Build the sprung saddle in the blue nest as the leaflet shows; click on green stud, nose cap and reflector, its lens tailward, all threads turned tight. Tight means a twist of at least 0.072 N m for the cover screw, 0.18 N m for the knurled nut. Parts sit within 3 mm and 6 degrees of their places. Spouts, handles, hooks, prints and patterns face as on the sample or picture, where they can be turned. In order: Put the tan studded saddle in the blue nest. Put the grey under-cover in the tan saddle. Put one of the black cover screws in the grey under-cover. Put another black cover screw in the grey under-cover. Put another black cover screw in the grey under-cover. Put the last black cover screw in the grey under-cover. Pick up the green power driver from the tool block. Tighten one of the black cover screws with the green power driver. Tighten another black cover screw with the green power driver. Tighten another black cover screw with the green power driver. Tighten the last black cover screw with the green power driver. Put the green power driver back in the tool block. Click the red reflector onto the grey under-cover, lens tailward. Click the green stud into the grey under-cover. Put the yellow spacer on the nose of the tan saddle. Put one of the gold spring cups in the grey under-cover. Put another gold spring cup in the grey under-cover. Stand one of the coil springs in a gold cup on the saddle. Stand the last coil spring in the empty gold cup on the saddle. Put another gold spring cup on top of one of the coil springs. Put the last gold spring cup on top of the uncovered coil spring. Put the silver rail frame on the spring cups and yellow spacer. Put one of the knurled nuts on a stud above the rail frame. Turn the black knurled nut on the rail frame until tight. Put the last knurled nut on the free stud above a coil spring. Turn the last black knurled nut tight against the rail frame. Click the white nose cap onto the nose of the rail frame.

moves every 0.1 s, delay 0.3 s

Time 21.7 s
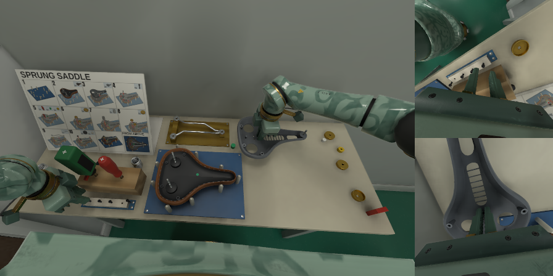C556 R544641343500600501501501400006e592562293 L401642289510599509434500575024e359542242

R455485476
R456485476499501500500
R455484476
R455484476500501500500
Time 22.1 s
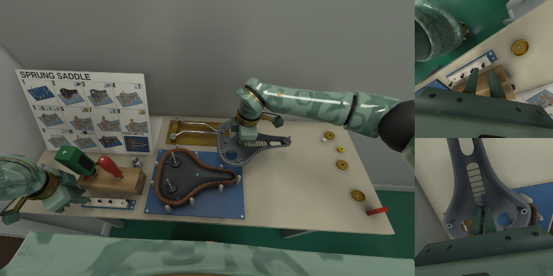C556 R524634332500600501499501400006e585561297 L401642289510599509434500575024e359542242

R455485476500501500500
R455485476500501500500e465501505
R455484476
R457488477499501500500
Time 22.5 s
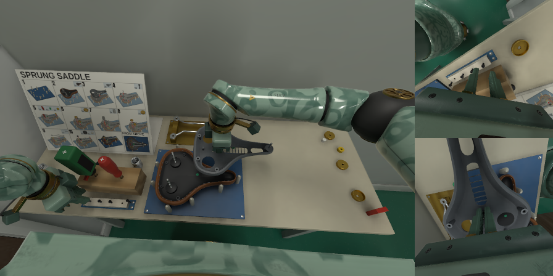C556 R504627322500600501498501400006e573559301 L401642289510599509434500575024e359542242

R460494479499502500500
R470504484
R486515492
R498520498
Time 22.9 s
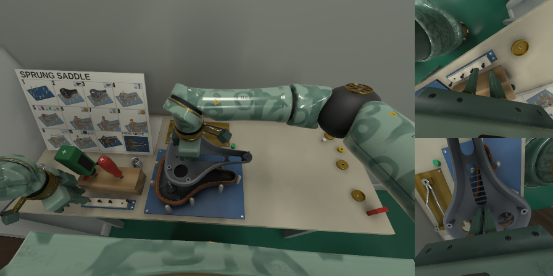C556 R485621312501600500496500400006e556559303 L401642289510599509434500575024e359542241

R501516500
R501510500
R500505500
R500502500
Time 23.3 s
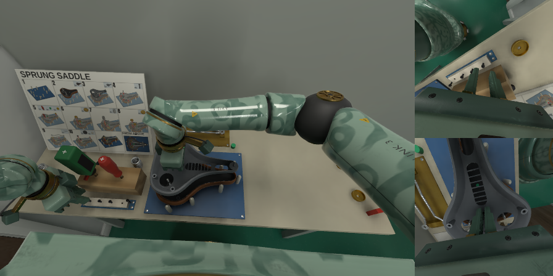C556 R477626308500600500495500400006e549562301 L401642289510599509434500575024e359542241

hold
hold
hold
hold
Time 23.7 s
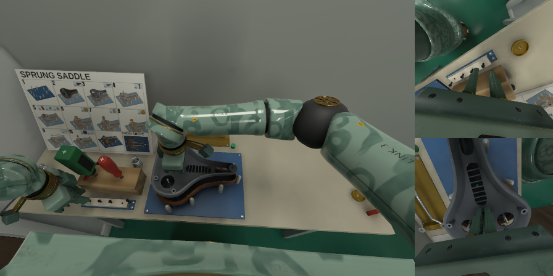C556 R477629308500600500495500400006e549564301 L401642289510599509434500575024e359542241

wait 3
R501504500
R501509500
R501511500
R501511500
R501512500
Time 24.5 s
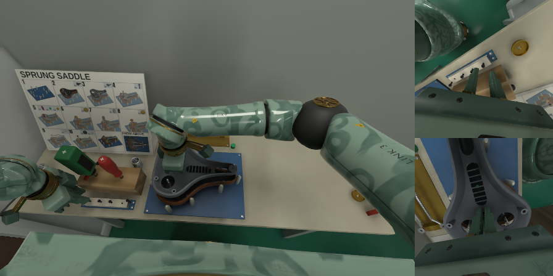C556 R477631308500600500495500400006e549564300 L401642289510599509434500575024e359542241

R501512499
R501511499
R500509500e500509495
R500509500
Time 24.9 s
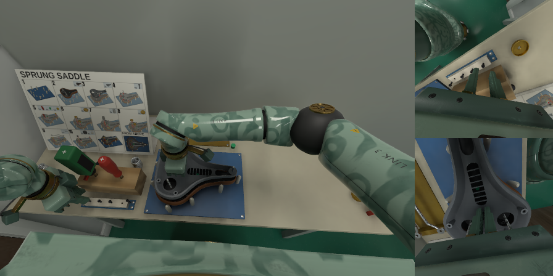C556 R477636308500600500495500400006e548567299 L401642289510599509434500575024e359542241

R500508499
R500506500
R500504500
hold
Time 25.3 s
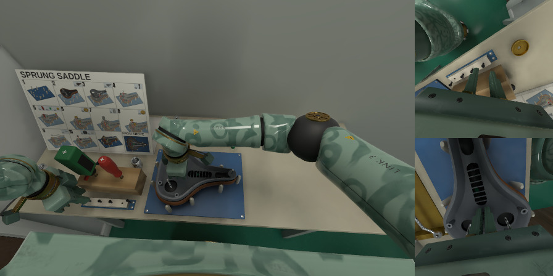C556 R477641308500600500495500400006e548571297 L401642289510599509434500575024e359542242

hold
R501501500500500500510
hold
hold
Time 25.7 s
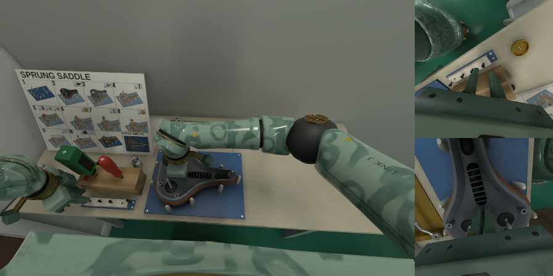C556 R477642308500600500495500400006e548572297 L401642289510599509434500575024e359542242

hold
R501500500 L500501500
R501493500 L499505497
R501483500500500500516 L499509494
R501467500500499500500 L499511495
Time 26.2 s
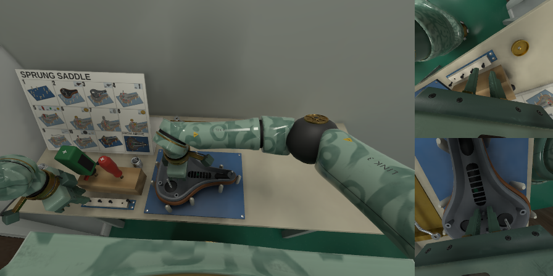C556 R477642308500600500495500400016e548572297 L401642289510599509434500575024e359542242

R505457499500498500500 L500510498
R521462496500498500500 L500507499
R538474493500498500500 L500504500
R548487491500497500500 L501502500
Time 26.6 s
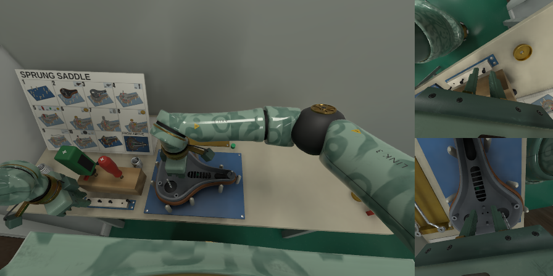C556 R478632308500600500496500400032e549567299 L401646288510599509434500575024e360542244

R552498490e550499496 L501500500500500500483
R554504490499498499500e552502491
R553505490499498499500e550500487
R553506490499498499500e550498483 L500499499500500500497
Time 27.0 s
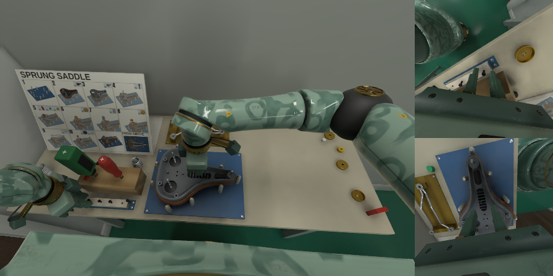C556 R494623305499600501500501400032e564560302 L400648288510599509434500575024e360541247

R553506490500498499500
R553506490500498500500
R553505490500498500500 L500499500
R552505490500498499500 L501491500
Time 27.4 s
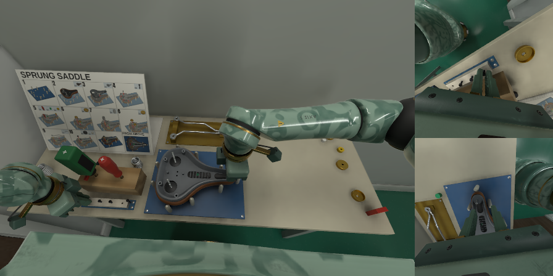C556 R517625301500600500502500400032e586560297 L401648288510599509434500575007e360542247

R551505490500498499500 L501481500
R552505490 L500468500
R552506490499498500500 L499458499
R552506490 L499452499
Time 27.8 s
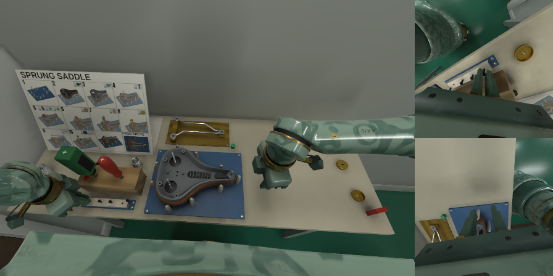C556 R539627297500600501506501400032e607557285 L401646287510599509434500575007e360541245

R552505490500498499500 L499450499
R552505490500498499500 L500450500
R551505491500498500500 L500451500
R551505491500498500500 L502451501
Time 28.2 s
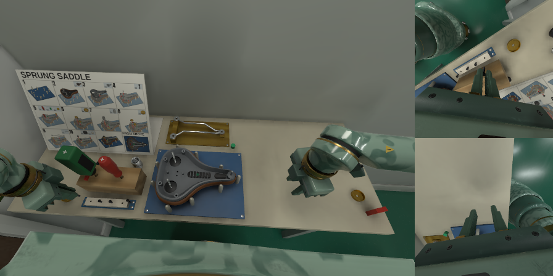C556 R562630293499600500508500400032e624552267 L401627288510599509434500575007e359542229

R552505491 L505452503
R552505491500499500500 L513456509
R552505491500498500500e503493479 L522461515e495481532
R552505491e503489470 L533474521
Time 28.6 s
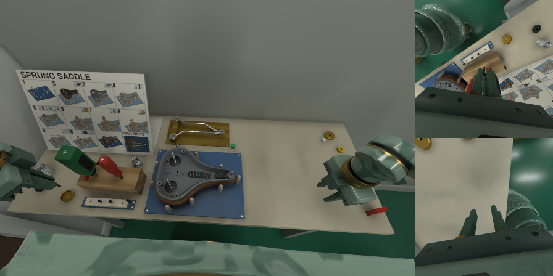C556 R585632289500600500512500401032e633546247 L401606288510599509434500575007e360541221

R553505491501498500500e502493469 L542489524
R552505490e500494474 L545501522
R549505491500498499500e500494483 L545511517
R539505493500498500500 L545517512
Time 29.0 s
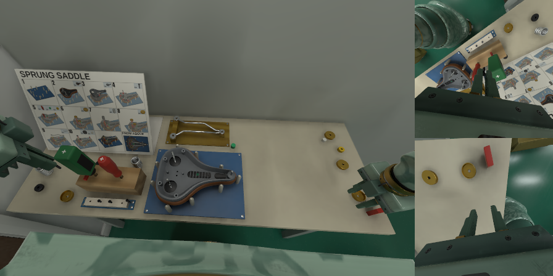C556 R608634284499600500514500401032e636541232 L412591295510599509434500575007e359535232

R530507494 L545521507
R518508497500499499500 L545522501
R508508499 L545523497
R502506500 L543527494
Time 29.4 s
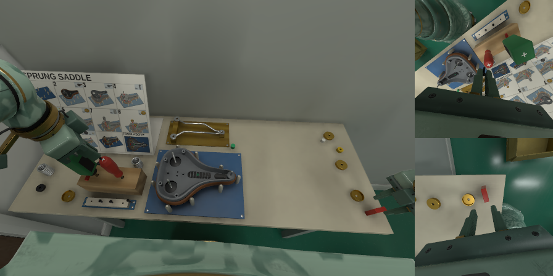C556 R627638281499600500517500401032e636539224 L431598303509599509434499575007e362538259

R500504500 L539531492
R500502499 L533537492499500499500e527525530
L524540493
L514536496
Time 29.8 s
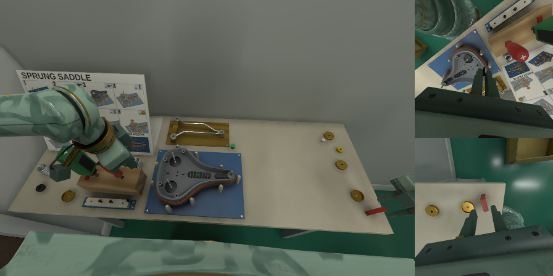C556 R630641281500600500518500402032e636540224 L450609301509599510434499575007e373545280

L506528498
L502518499
L500511499
R500500500 L500507499
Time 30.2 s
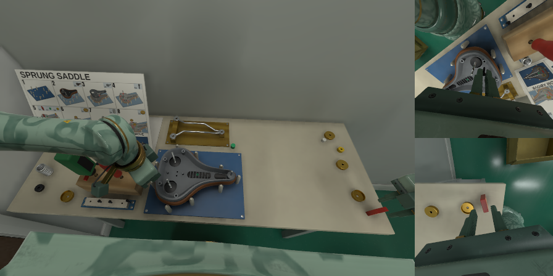C556 R630640280500600500517500402032e636540224 L459624299509599509434500575007e382555288

L500504500
hold
hold
hold
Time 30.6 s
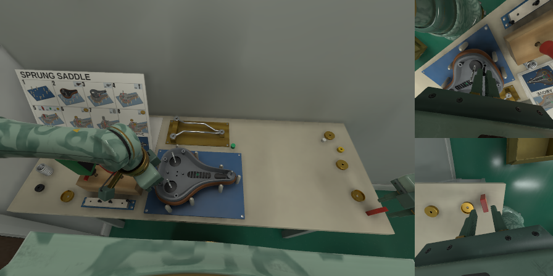C556 R630641280500600500517500402032e636540224 L459628299510599509434500575007e383559288

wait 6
R499500500
hold
hold
hold
L499504500
L499507500
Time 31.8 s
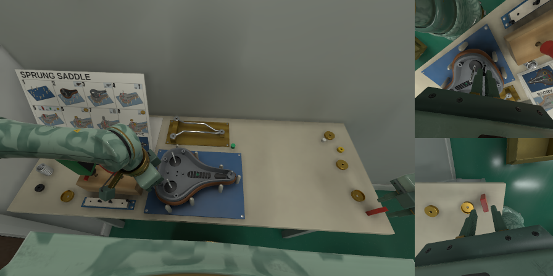C556 R630641280500600500518500402032e636540224 L459629299510599509434500575007e383559288

L499508500
L500508501
L500508501
L500509500
